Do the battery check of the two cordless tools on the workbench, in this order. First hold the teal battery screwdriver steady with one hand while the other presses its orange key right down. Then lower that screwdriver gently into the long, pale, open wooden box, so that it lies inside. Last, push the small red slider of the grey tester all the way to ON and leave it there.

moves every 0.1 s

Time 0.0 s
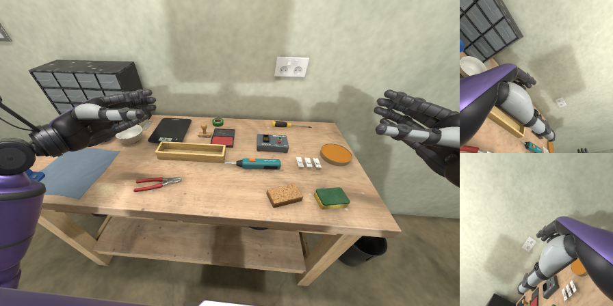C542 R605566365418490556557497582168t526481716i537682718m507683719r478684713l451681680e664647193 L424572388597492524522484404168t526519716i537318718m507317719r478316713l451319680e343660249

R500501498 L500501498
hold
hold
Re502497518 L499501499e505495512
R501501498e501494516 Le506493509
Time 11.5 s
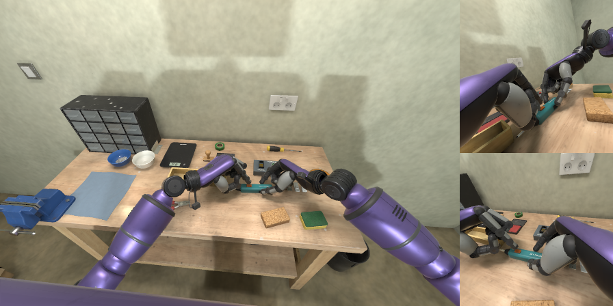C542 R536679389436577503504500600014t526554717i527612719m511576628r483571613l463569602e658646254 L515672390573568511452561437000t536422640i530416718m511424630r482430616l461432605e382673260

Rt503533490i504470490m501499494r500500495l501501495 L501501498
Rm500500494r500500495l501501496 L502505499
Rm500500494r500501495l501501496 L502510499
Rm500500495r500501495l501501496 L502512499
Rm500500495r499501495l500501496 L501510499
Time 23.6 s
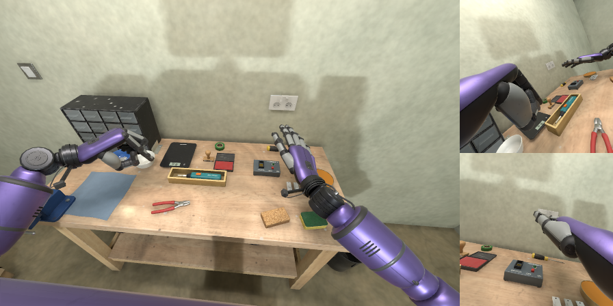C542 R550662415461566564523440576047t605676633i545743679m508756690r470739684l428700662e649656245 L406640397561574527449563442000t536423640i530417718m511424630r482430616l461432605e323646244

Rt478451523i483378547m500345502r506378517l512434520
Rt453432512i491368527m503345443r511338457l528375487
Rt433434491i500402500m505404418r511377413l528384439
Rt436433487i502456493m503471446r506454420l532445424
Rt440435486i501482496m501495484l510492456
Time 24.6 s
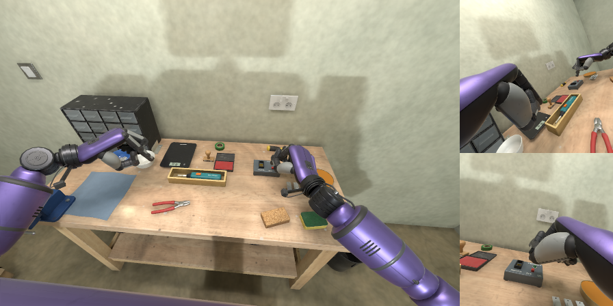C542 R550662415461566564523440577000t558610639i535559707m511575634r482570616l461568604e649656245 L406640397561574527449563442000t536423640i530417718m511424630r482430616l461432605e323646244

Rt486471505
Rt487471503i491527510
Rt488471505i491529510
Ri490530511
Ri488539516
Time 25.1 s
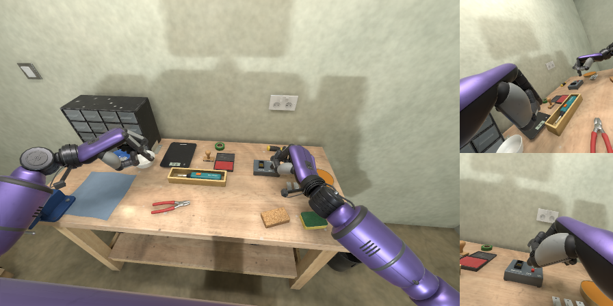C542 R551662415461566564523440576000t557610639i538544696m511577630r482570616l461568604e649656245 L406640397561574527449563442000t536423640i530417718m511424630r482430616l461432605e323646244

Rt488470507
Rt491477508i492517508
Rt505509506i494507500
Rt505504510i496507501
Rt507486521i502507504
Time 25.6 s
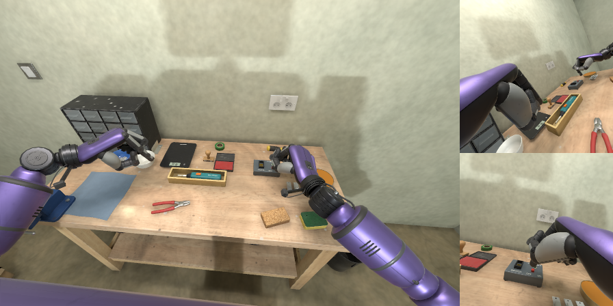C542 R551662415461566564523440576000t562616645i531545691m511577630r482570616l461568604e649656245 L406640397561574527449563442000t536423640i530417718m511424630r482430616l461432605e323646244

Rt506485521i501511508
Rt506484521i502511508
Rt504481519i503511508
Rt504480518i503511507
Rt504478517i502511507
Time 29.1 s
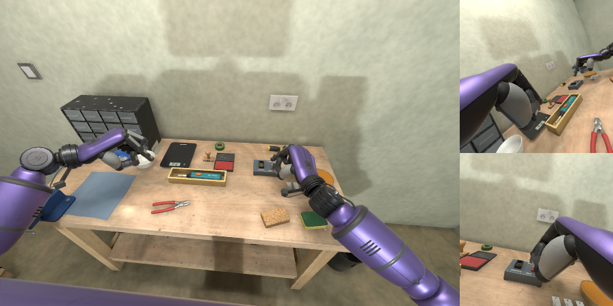C542 R550662415461567564522440577000t541578646i530587719m511575636r482570617l461568609e650656245 L406640397561574527449563442000t536423640i530417718m511424630r482430616l461432605e323646244

R500503499t496500496m500500493l500500493
R502510499t498500497
R503517500t498501497i499502501l500500499
R504524500e490504509
R504526500i499503501
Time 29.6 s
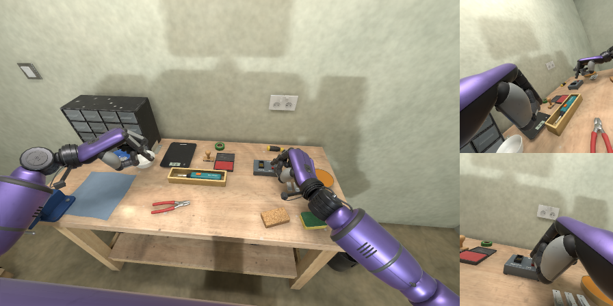C542 R552669416461567563522440577000t537577641i530582718m511576630r482570616l461568604e649657243 L406640397561574527449563442000t536423640i530417718m511424630r482430616l461432605e323646244

R503521499
R500514498
R499510498
R501509498
R503507499
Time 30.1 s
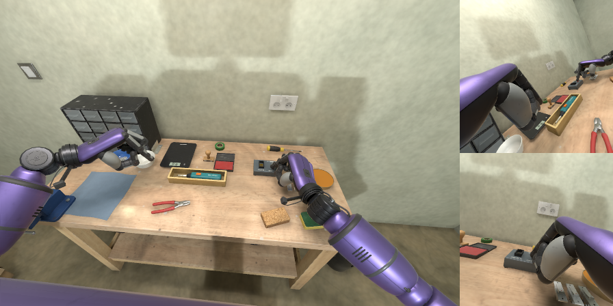C542 R552675416461566564523439576000t537577641i530584718m511576630r482570616l461568604e646660240 L406640397561574527449563442000t536423640i530417718m511424630r482430616l461432605e323646245

R506508499
R508507499
R510507498
R510507498
R508507499
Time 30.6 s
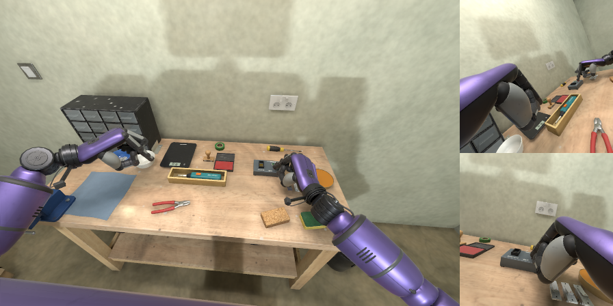C542 R556675415460566564522439576000t537577641i530584718m511576630r482570616l461568604e648659239 L406640397561574527449563442000t536423640i530417718m511424630r482430616l461432605e323646245

hold
hold
hold
R503501499
R503494499
R502483498e508487528
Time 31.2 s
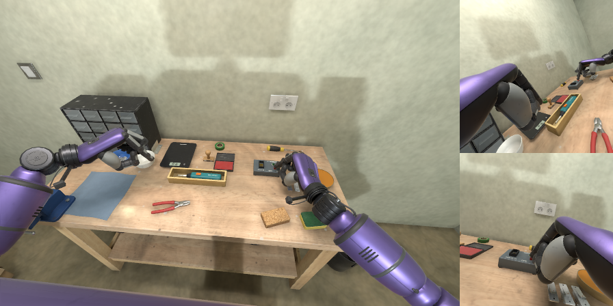C542 R557673415461566564523440577000t537577641i530583718m511576630r482570616l461568604e649658239 L406640397561574527449563442000t536423640i530417718m511424630r482430616l461432605e323646244

R501473496
R505467490
R508468482
R514468475
R516470471e527476504
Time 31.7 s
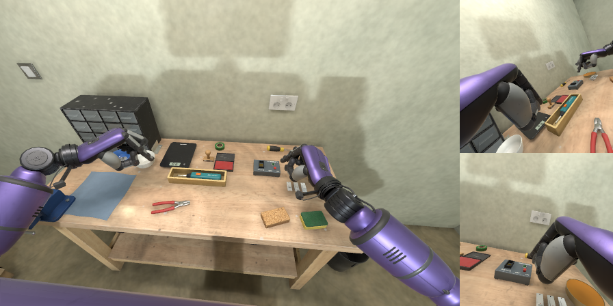C542 R562655407462567564523440576000t537577641i530583718m511576630r482570616l461568604e659650239 L406640397562574527449563442000t536423640i530417718m511424630r482430616l461432605e323646244

R515474472e525477504
R512480477
R508488484
R505492489
R503497494
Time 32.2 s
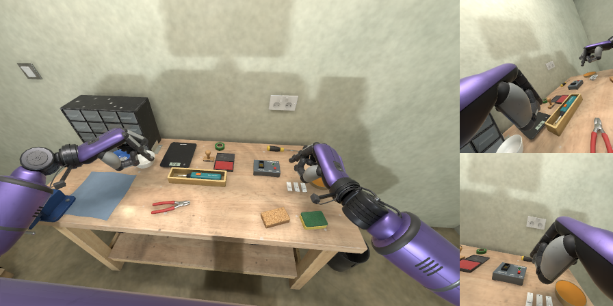C542 R567646398461567564523440577000t537577641i530583718m511576630r482570616l461568604e670642233 L406640397561574527449563442000t536423640i530417718m511424630r482430616l461432605e323646244

hold
hold
R500501498
hold
hold
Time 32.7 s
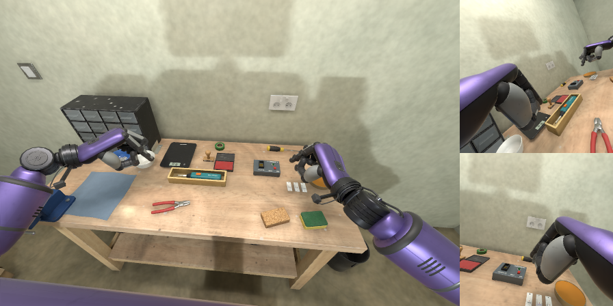C542 R567646398461567564523440577000t537577641i530583718m511576630r482570616l461568604e671642233 L406640397561574527449563442000t536423640i530417718m511424630r482430616l461432605e323646245

hold
hold
hold
hold
hold
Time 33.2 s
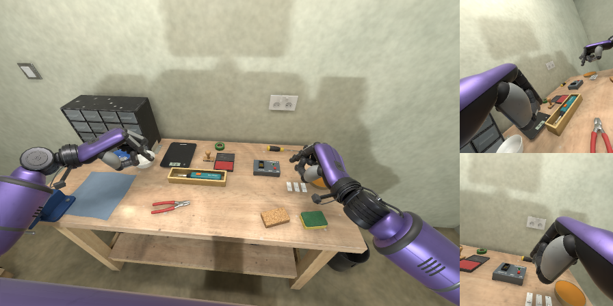C542 R567646398461567564522440577000t537577641i530583718m511576630r482570616l461568604e671642233 L406640397561574527449563442000t536423640i530417718m511424630r482430616l461432605e323646244

hold
hold
hold
hold
hold
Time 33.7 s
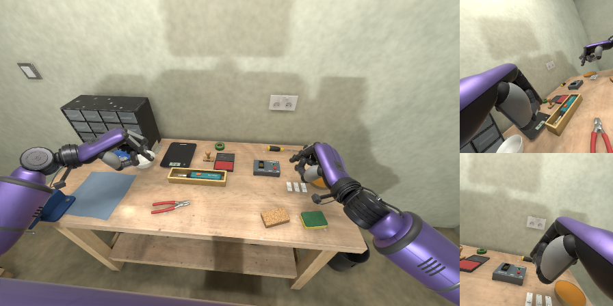C542 R567646398461567564522440577000t537577641i530583718m511576630r482570616l461568604e671641233 L406640397561574527449563442000t536423640i530417718m511424630r482430616l461432605e323646244

done
